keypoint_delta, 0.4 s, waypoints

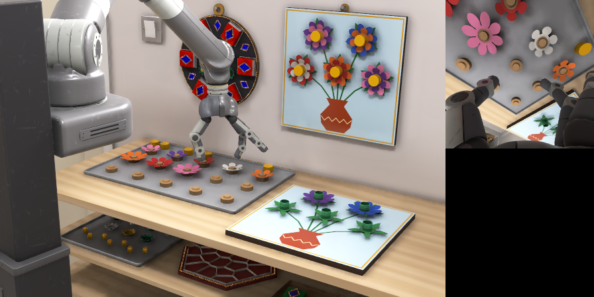R -5 631 1813, 4 100 -6, 98 -2 19, 85, tips 0 -55 176, 30 125 157, 0 53 178, -30 125 157. Base. Camera 1527, 0 32 95, 100 -1 0

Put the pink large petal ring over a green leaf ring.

R412513554500500491505499510t500500500i500501500m500500500r500500500 B500500500
